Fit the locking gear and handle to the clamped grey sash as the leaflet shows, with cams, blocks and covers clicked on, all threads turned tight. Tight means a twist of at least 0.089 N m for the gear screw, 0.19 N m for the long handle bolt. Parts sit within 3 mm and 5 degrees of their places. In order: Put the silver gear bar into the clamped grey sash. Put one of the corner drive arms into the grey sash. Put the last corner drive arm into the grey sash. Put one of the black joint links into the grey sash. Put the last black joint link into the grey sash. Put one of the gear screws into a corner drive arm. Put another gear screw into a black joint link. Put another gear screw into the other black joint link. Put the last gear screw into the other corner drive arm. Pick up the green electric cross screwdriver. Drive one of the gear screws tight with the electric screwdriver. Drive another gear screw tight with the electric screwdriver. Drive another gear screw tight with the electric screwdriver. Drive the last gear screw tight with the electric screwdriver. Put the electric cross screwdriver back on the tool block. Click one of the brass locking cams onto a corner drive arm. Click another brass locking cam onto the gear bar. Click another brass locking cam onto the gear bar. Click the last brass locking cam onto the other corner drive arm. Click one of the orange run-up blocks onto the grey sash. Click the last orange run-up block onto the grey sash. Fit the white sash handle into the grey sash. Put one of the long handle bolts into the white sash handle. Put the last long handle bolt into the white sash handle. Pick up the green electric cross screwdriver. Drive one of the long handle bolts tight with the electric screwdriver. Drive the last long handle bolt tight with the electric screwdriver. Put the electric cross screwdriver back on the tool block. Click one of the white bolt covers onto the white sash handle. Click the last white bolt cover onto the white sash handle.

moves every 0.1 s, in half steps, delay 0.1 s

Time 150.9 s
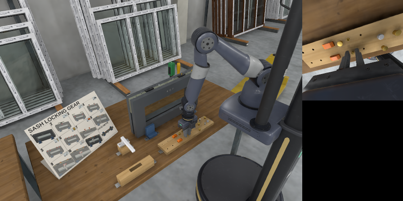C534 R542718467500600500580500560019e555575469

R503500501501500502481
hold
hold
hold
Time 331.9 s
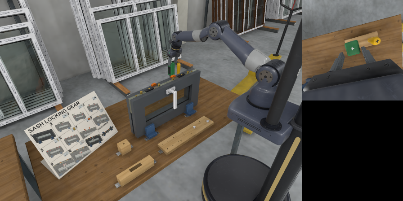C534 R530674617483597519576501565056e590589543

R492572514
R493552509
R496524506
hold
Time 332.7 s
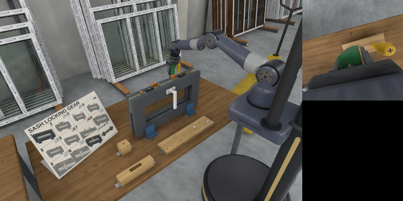C534 R528686619483597519577501564042e588600546

R502498499500498500460
R502498499500500500490
R502498499500500500490
R502498499500500500490
hold
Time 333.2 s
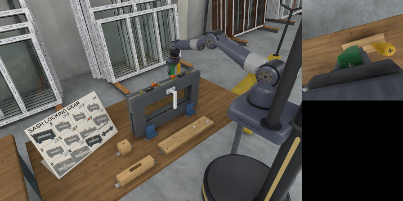C534 R528686619483597519577501564042e588600546

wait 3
R502470499
R502442499
R504422499
R504422499
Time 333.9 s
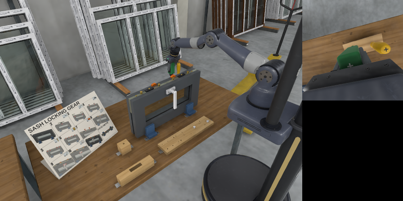C534 R528678619483597519577501564042e589595544

R505434496504496499500
R506454493506490493500
R514470486510484487500
R522474479514478482500
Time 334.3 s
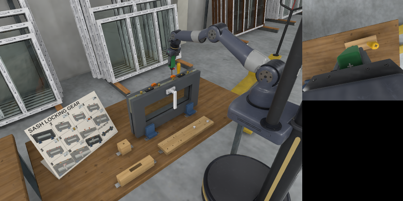C534 R529666618486597521573496568042e590587541

R531472464516474481500
R538468453516474481500
R547464443515474479500
R551462437515474479500
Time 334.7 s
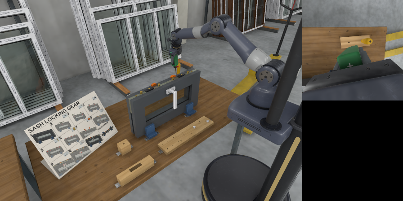C534 R536661610495595532557477579042e593570532

R554460430515474479500
R557458426515476479500
R559456424515476479500
R560458423514476480500
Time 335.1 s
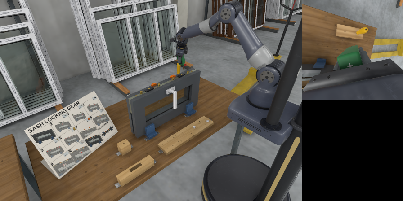C534 R547652595502590543535459584042e600553517

R560458423514476480500
R560458421516474481500
R558460422516474481500
R557462420515476479500
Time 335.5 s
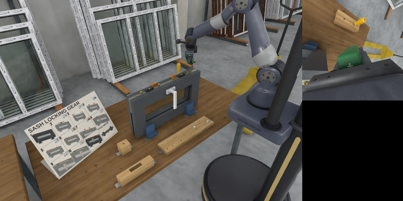C534 R560643577505584555511445583042e612541501

R551464422515476479500
R549466421515476479500
R547470422515476479500
R542474426515476479500
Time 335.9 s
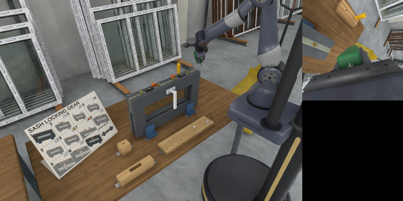C534 R571636560506575565486436575042e624534488

R535478429515476479500
R529482431516474481500
R523486433516474481500
R519490433515476479500
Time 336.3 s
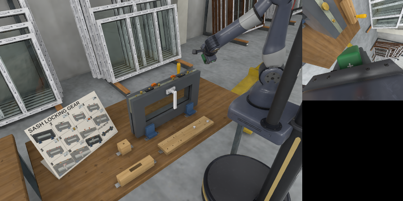C534 R578632544503566575462431562042e634532479

R515496432515476479500
R509500430515474479500
R503506430515474479500
R498510428515476479500
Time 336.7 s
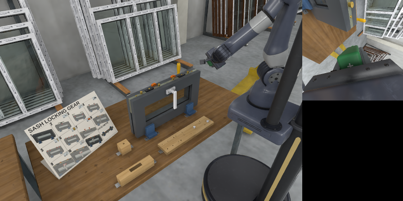C534 R581631528496556583441432543042e635532476

R492514428516476481500
R488518430516474481500
R483522434515476479500
R479526435517476478500
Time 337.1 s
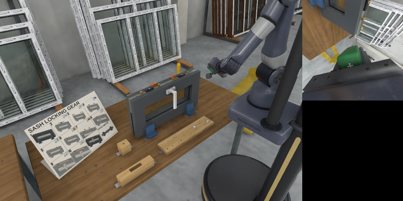C534 R579635512487547588424438522042e624534470

R475530430517476478500
R472534427515474479500
R467536427515474479500
R466538429516476481500
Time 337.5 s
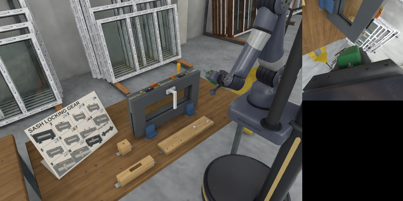C534 R573642496476538589413450498042e610540456

R466538434516476481500
R468538439515474479500
R467538442515474479500
R468536444516474481500
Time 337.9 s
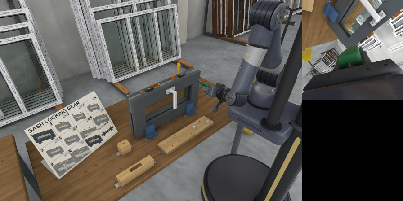C534 R566651482464532588409466476042e601550441

R469534448516474481500
R469530454515474479500
R473524463515474479500
R479518474514474482500
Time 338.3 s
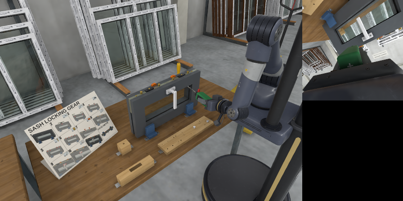C534 R559658470452528583412484455042e597559431

R484512487515478483500
R485506501512482487500
R479500517505490492500
R478498528
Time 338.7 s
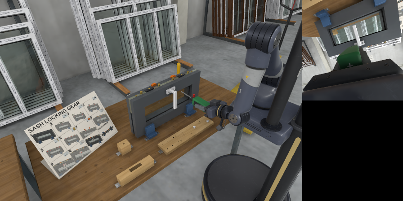C534 R554661468442526577420500440042e594561430

R487498522
hold
hold
hold
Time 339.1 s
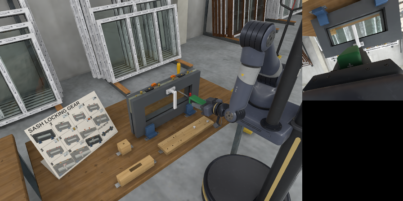C534 R552661471442527577420500440042e593561433

hold
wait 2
R490502508
R482506514
R484504515
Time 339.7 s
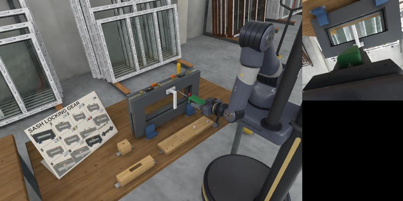C534 R550662473443527577420500440042e591562434

R489498515
R489498517
R490498519
R489498517503498501500
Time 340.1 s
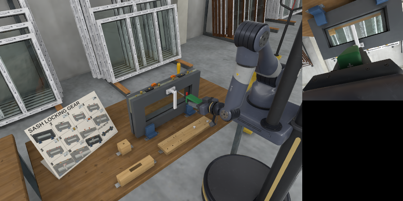C534 R548662475443527578420500441042e589562436

R486498518
R486498518
R486498518501498502500
hold
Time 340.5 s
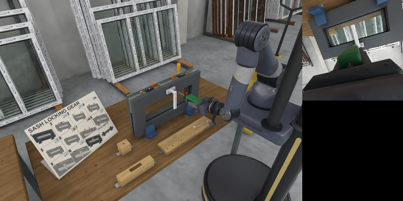C534 R548662475443527578419500441042e589562436

hold
hold
R486498520
hold
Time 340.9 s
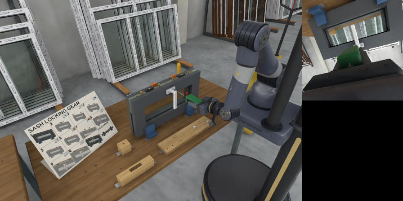C534 R548662475443527578419500441042e589561437

hold
hold
hold
R486500520
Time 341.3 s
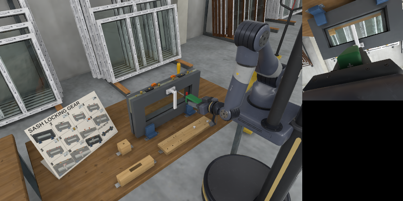C534 R547662475443527577420500441042e589561437

hold
hold
R486498520
hold
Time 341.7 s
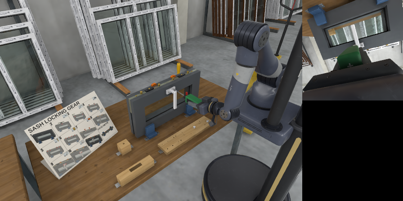C534 R547662476443527577420500441042e588562437

hold
hold
hold
R486498520
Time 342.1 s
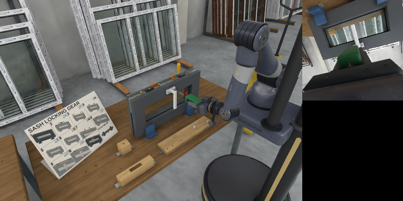C534 R547662476443527577420500440042e588561437

hold
hold
hold
hold
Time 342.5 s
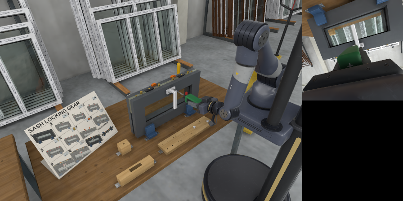C534 R547662476443527577420500440042e588561437

R500498504500500500500
hold
hold
hold
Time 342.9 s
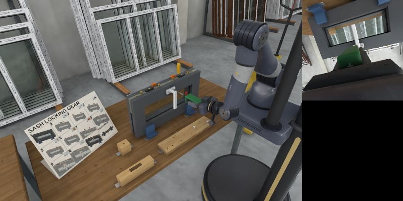C534 R547662476443527578420503440042e589561437

hold
hold
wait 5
R505500496497500503500
R511500489500500500500
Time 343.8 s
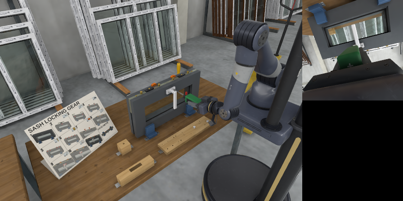C534 R547662476443527578420503440042e589561437

R512498487502502499500
R513498484501502497500
R517498483502500495500
R523498476503500492500
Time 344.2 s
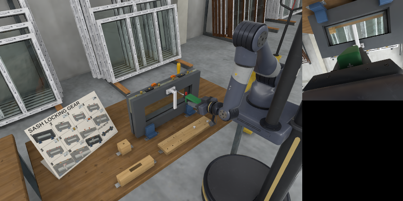C534 R548662475444527578420507440042e589562435

R525496469504500494500
R529496465
R531496464502500499500
R527488470
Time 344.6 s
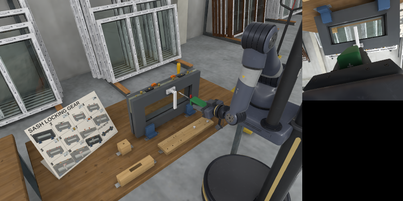C534 R555662467445527579420511440042e595562429

R517462487
R505434502498500501500
R495414510497500503500
R488406507
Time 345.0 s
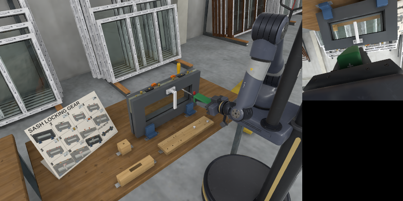C534 R556649466444528578420509440042e604551436

R479418502499500503500
R472436494498500505500
R465462488
R465490481499500503500
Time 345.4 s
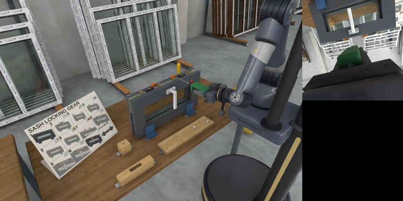C534 R550635464444527578420507440042e611543445

R469518475499498503500
R477542473498498505500
R486564475
R498582479497498503500
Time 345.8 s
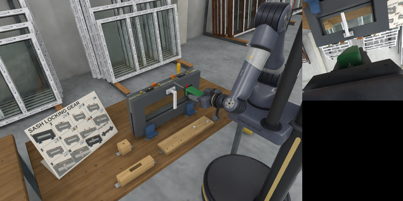C534 R544644458443527578420504440042e603550438

R515584488497498503500
R523574500497500503500
R519552510497500503500
R507528519
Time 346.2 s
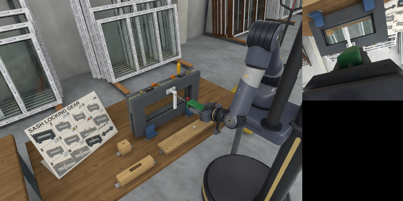C534 R547660457442527577421501439042e596562428

R492512529498500501500
R482502531
R486496520
hold
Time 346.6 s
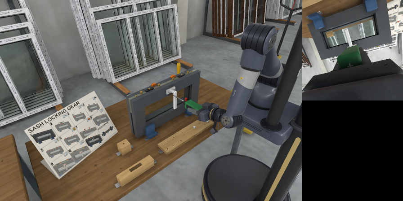C534 R545662463442528576421500439042e592562431

hold
R503498501501500502500
hold
hold
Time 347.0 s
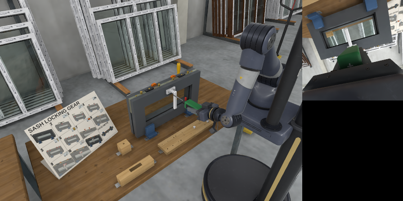C534 R545662463442527576421500439042e592562430

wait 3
R488498518
R476498533
R477498530
R488496520
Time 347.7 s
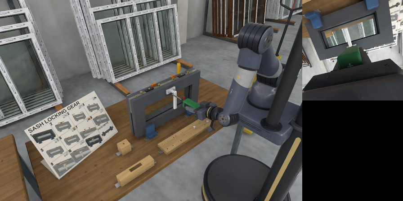C534 R541662467442527576420500439042e589562434

R491496516
R489498517
R489498517
R488498518
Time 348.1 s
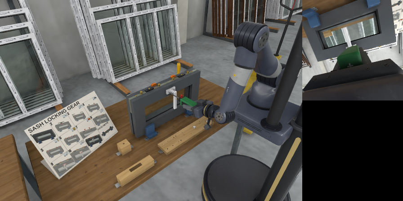C534 R539662469442527576421500439042e588562436

hold
R488500518
hold
R488500520
